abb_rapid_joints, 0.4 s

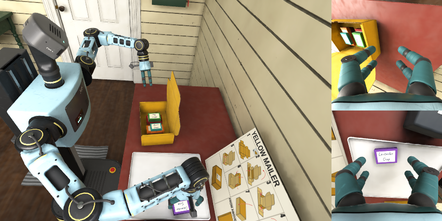R joints 86 47 -80 72 86 -96 -162, 565 -313 867, -1 1 -100, -99 -12 1, 87, tips 18 -52 131, 19 52 131, -19 51 131, -19 -51 131. L joints 61 102 -55 121 116 -75 -64, 385 343 920, 19 -37 -91, -8 92 -39, 46, tips 18 31 131, 19 -31 131, -19 -31 131, -19 31 131. Torso joints 583. Base. Camera 443 -581 1594, 5 72 -69, 100 0 8
T_ROB_R: MoveAbsJ [86.2,46.8,-80.4,72.2,86.0,-95.8,-161.9], vmax, fine, tool0;
T_ROB_R: g_MoveTo 87.1;
T_ROB_R: Set_thumb [18.4,-51.8,131.0];
T_ROB_R: Set_index [18.6,51.5,131.3];
T_ROB_R: Set_middle [-18.6,51.3,131.2];
T_ROB_R: Set_ring [-18.6,-51.5,131.4];
T_ROB_L: MoveAbsJ [60.9,102.0,-54.5,121.1,115.5,-74.6,-63.9], vmax, fine, tool0;
T_ROB_L: g_MoveTo 45.9;
T_ROB_L: Set_thumb [18.4,31.3,131.3];
T_ROB_L: Set_index [18.6,-30.8,131.3];
T_ROB_L: Set_middle [-18.6,-30.8,131.1];
T_ROB_L: Set_ring [-18.6,30.9,131.3];
Set_torso [582.5];
Set_base [0.0,0.0,0.0];

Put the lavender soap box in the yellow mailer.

T_ROB_R: MoveAbsJ [85.7,47.0,-80.6,72.2,85.1,-94.9,-163.7], vmax, fine, tool0;
T_ROB_R: g_MoveTo 87.8;
T_ROB_R: Set_thumb [18.4,-51.9,130.9];
T_ROB_R: Set_index [18.6,52.0,131.2];
T_ROB_R: Set_middle [-18.6,51.9,131.1];
T_ROB_R: Set_ring [-18.6,-51.6,131.3];
T_ROB_L: g_MoveTo 46.2;
T_ROB_L: Set_thumb [18.4,30.6,131.3];
T_ROB_L: Set_index [18.6,-31.2,131.4];
T_ROB_L: Set_middle [-18.6,-31.1,131.1];
T_ROB_L: Set_ring [-18.6,31.2,131.4];
Set_base [0.1,-0.1,0.0];
